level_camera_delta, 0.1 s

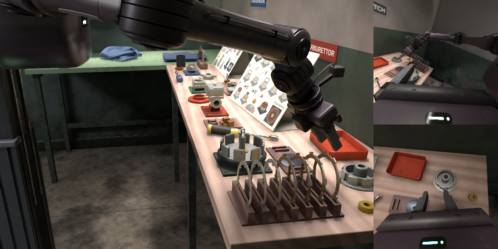R 328 319 717, 55 81 19, 34 0 -94, 39. L -70 117 991, 39 7 -92, -88 -25 -40, 110. Base. Camera 388, 0 36 93, 100 1 0

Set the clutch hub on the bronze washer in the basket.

R537515484501503496500 L500500500500500500500 B500500500
